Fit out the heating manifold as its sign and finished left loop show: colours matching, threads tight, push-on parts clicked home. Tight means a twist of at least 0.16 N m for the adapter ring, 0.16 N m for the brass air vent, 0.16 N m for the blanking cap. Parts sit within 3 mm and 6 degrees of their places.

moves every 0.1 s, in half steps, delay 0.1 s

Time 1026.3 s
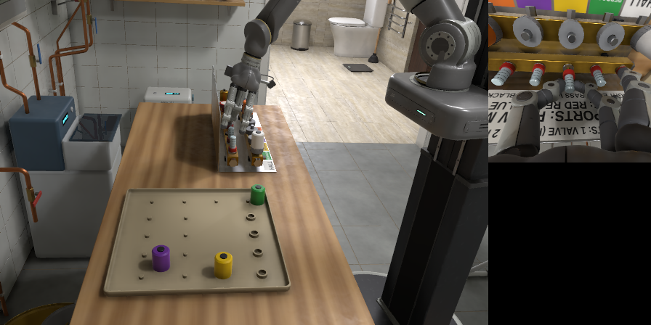C528 R497641590471595491513494401011t500482675i530595676m500516678r470597676e576496582

R498512501
R500512500
R502508499
hold
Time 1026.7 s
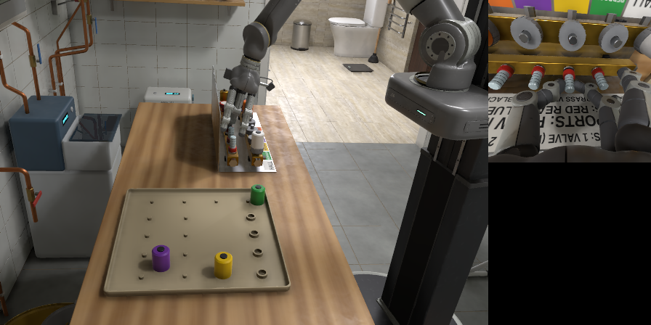C528 R497643590472596490512494401011t500482675i530595676m500516678r470597676e575498582

hold
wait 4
R500498500
hold
hold
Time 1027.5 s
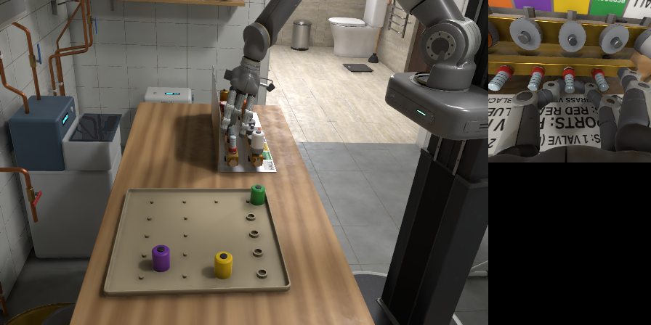C528 R497643590472596490512494401011t500482675i530595676m500516678r470597676e575498582

R500502500
R500514500t500526487m500460477r500499500
R500524500t500527487m500459476
R500526500r500499500
R502534499r500498500
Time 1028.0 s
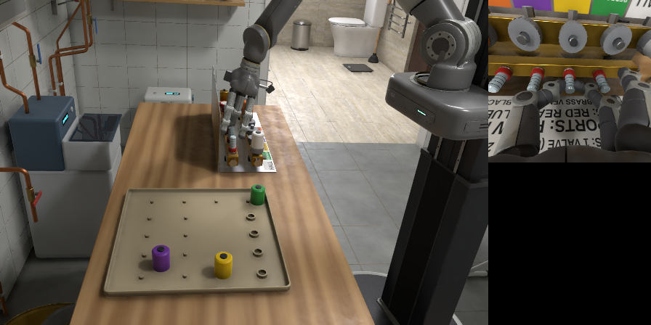C528 R497645590472596491513494401011t500482675i530595676m500516677r470596676e574499583

R502534499
hold
R502520499
R502510499
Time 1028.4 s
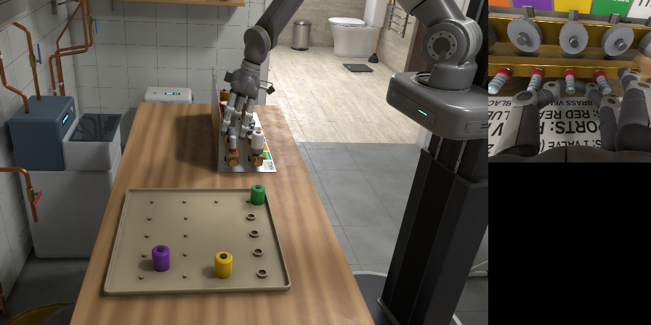C528 R497645590471595491513494401011t500483674i530595676m500517677r470594676e574500584

R502502499
R502498499
R500496500
hold
